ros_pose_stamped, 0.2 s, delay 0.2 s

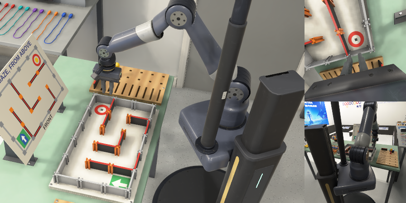R 336 435 85, 0 0 -100, 53 85 0, 20. Base. Camera -841 743 1168, 67 -30 -68, -35 -94 7
pose: {position: {x: 0.3359, y: 0.4353, z: 0.0854}, orientation: {x: 0.277, y: 0.961, z: 0.000, w: 0.001}}
gripper: {position: 0.0203}
base: {forward: 0.0000, left: 0.0000, turn_left: 0.000}

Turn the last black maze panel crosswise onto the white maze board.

pose: {position: {x: 0.4296, y: 0.4411, z: 0.0844}, orientation: {x: 0.277, y: 0.961, z: 0.000, w: 0.001}}
